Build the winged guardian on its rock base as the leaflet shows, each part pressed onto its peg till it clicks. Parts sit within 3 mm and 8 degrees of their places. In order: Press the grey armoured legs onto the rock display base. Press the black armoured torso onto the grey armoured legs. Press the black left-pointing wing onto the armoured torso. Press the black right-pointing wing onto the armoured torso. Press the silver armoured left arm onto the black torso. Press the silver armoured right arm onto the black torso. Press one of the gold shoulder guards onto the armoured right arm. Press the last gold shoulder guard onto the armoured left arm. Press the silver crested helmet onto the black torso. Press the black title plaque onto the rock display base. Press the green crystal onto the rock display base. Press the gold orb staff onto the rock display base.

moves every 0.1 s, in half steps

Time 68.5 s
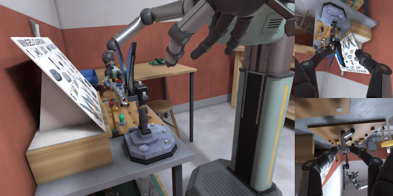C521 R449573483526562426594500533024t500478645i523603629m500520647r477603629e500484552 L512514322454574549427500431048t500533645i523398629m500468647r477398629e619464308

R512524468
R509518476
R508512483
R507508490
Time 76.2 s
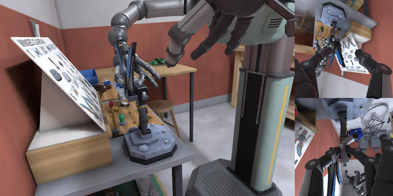C521 R483543389525562426595500533006t500486644i523579645m500510646r477579645e487477514 L512514321454574549427501431048t500533645i523398629m500468647r477398629e619463308

R502506504
R500506504
R501504506
hold
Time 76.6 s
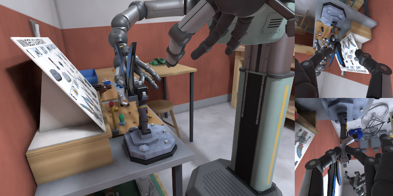C521 R483544389525562426595500533006t500486644i523579645m500510646r477579645e487478514 L512514321454574549427501431048t500533645i523398629m500468647r477398629e619463308

R502502504
hold
hold
R502496504
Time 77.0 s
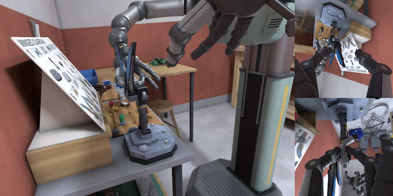C521 R483545389525562426595500533006t500486644i523579645m500510646r477579645e487478514 L512514321454574549427501431048t500533645i523398629m500468647r477398629e619463308

R502492504
R502490504
R501492502
R501494502
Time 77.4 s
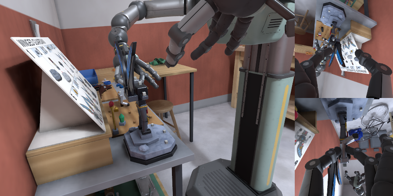C521 R483544389525563426595500532006t500486644i523579645m500510646r477579645e487477514 L512514321454574549427501431048t500533645i523398629m500468647r477398629e619463308

hold
hold
R501496502
R502494499501500502500
R505494496
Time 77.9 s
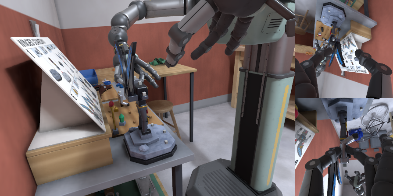C521 R483543389525563426595500532006t500486644i523579645m500510646r477579645e487477514 L512514321454574549427501431048t500533645i523398629m500468647r477398629e619463308

R505500496501500502500
R503506501
R500508504
R501506506t500520490i500499500m500473485r500499500
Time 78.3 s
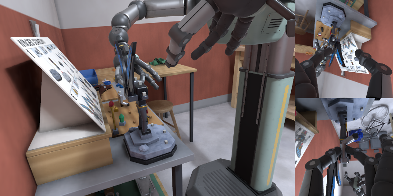C521 R483544388525563427595501532006t500486644i523579645m500510646r477579645e487477513 L512514321454574549427501431048t500533645i523398629m500468647r477398629e619463308

hold
R502500504
hold
hold
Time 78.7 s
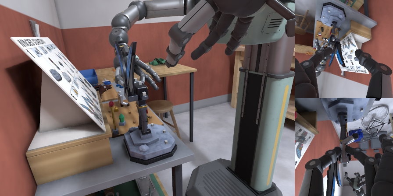C521 R483545388525563427595501532006t500486644i523578645m500510646r477578645e487477513 L512514321454574549427501431048t500533644i523398629m500468647r477398629e619463308

Rt500517492i500499500m500476488r500499500
Rt500507497m500490496
Rt500499500i500501500m500499500r500501500
Ri500501500m500500499r500501500
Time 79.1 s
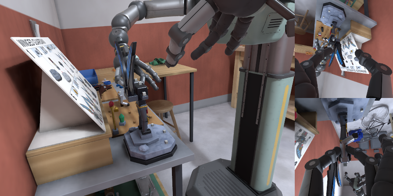C521 R483545388525563427595501532009t500485644i523579645m500512647r477578645e487477513 L512514321454574549427501431048t500533645i523398629m500468647r477398629e619463308

Rt500499500m500500499
Rm500500499
Rt500498500m500501500
Rm500501500
